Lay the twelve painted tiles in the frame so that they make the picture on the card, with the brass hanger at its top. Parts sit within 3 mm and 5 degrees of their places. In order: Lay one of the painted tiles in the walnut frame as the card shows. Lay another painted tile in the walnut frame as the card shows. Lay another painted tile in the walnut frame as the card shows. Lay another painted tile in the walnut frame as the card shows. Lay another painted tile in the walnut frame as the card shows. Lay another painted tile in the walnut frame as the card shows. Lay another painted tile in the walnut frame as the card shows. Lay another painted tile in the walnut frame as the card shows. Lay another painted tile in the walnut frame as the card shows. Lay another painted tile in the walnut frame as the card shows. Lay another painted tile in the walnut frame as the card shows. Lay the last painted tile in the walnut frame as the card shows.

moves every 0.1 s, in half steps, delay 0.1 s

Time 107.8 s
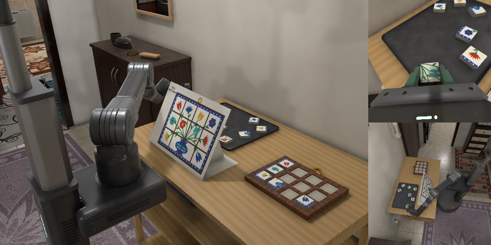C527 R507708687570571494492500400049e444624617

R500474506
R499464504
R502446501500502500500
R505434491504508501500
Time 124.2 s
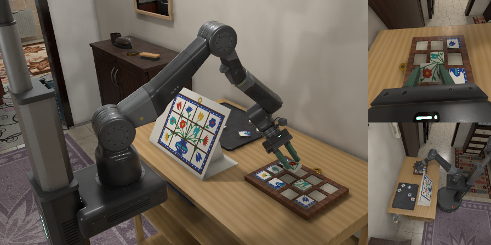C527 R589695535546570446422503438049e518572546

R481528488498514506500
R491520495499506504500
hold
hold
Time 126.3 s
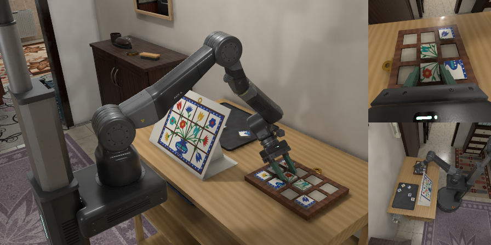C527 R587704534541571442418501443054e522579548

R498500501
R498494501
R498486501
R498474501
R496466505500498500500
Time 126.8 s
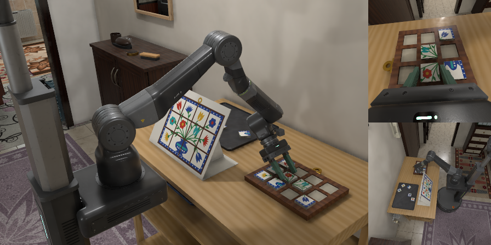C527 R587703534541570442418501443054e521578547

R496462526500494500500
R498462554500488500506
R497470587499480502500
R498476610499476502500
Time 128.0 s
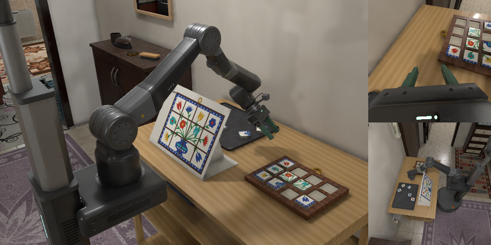C527 R585691597561572466453498412060e504580575

R495514632502476499500
R494518630502476499500
R495522618503478497500
R496526601503480497500
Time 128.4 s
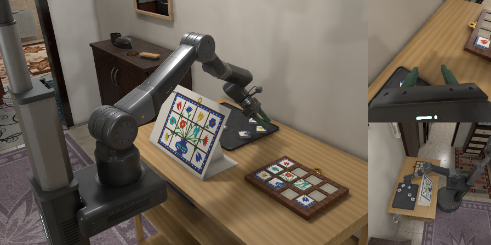C527 R584694625566572478469499405060e501592585

R498530577502486499500
R497532551501490498500
R498526529
R498516512
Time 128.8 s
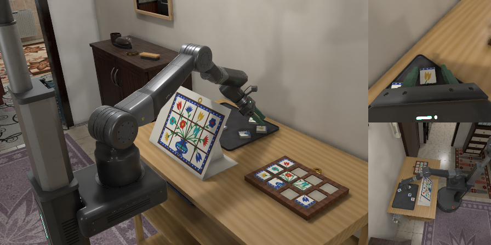C527 R583699639569571484478500403060e500600589

R501508502
hold
hold
hold
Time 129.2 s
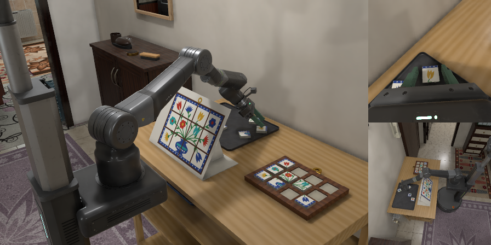C527 R583701640569571485478500402060e500603590

hold
R498518501
R499532502500498500500
R500532500
R500520500
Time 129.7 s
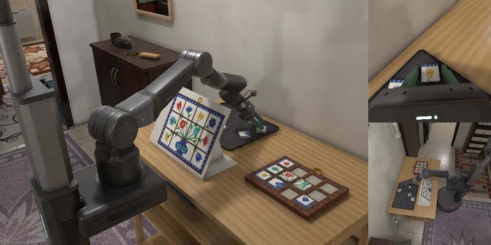C527 R583706640569571485479500402060e500605591

R498512501
R498508501
R499504502
R499504502500500500460
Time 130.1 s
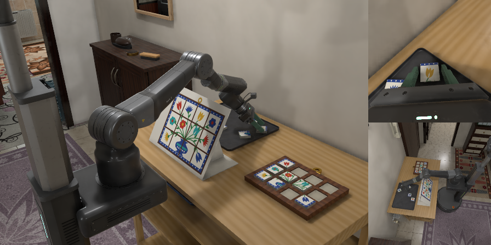C527 R583708640569571486479500402060e501607591

R498502501500500500460
R498500501500500500460
R499500502500500500460
R499502502500500500490
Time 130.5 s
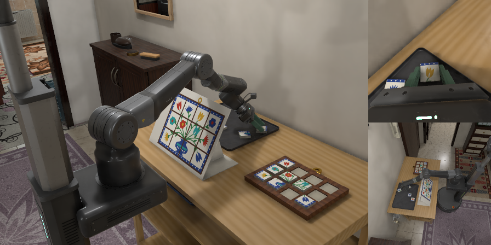C527 R583708640569571486479500402049e501607591

R498502501500500500490
R498500501500500500490
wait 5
R499494502
R499486502
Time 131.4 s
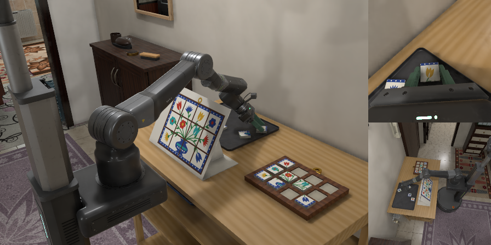C527 R583708640569571486479500402049e501607591

R498474501
R499466498499500498500
R504458478497496495500
R511456455495490490500
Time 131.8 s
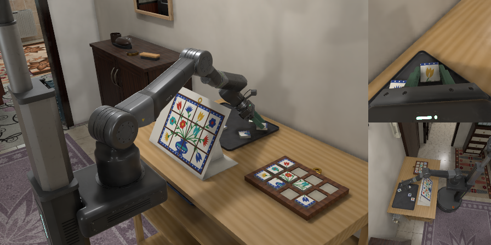C527 R583701640570570486480500402049e500600589

R520458427493482488500
R524468407490476486500
R528476394491472489500
R527482389492470491500
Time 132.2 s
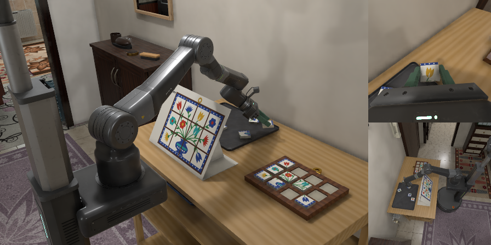C527 R589693623577563493495496400049e502584580

R527486385493470496500
R525492384494470500500
R527496383496472505500
R527498383498474508500
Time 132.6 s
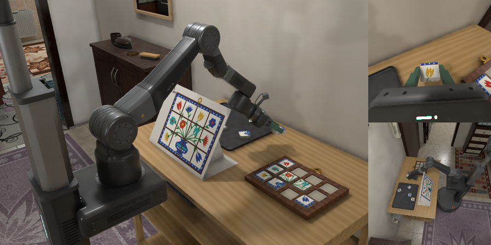C527 R594691601579561507515492401049e506575568

R525500384499476510500
R519506382498478512500
R518508380499480510500
R522510381502480507500
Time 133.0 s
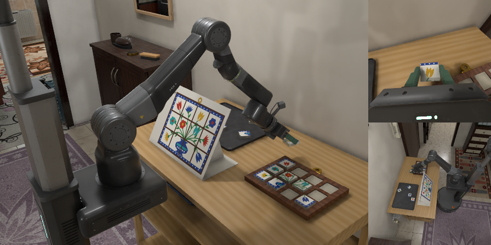C527 R601691573570568522535493407049e515567544

R522512381503480505500
R521516383503480503500
R518518393503480503500
R516520407503482503500
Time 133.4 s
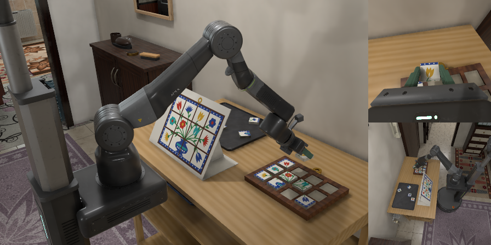C527 R607693551564570532548496412049e521568529

R511524430503486503500
R506526452501492502500
R504520474500496500500
R499514489500498500500
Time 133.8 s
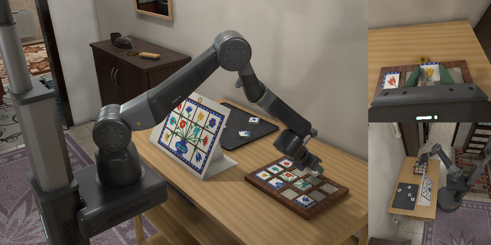C527 R611698533558571540557500418049e526573516

hold
R498502501
hold
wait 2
R492510500
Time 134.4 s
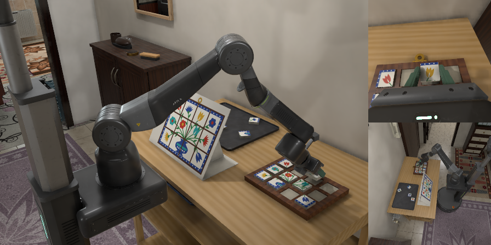C527 R611699533557571541558500418049e526574515

R488520498500500500500
R490522499
R494520500
R498516501
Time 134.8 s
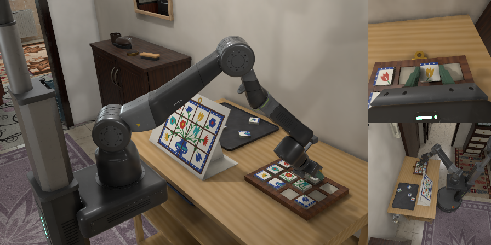C527 R610702532557571540558500418049e527576515

R498510501
hold
hold
R496504501500500500514
R496504501500500500505
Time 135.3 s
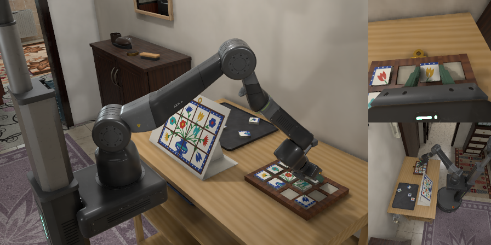C527 R610704532557571541558500418049e528578514

hold
hold
hold
hold
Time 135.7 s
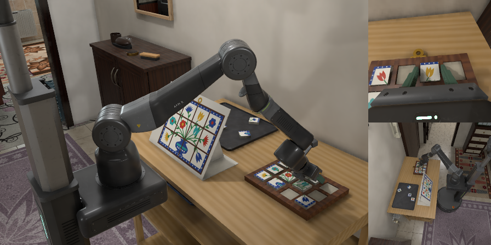C527 R610705532557572540558500418054e528578514

R495496503
R495490503
R498480501
R498468501
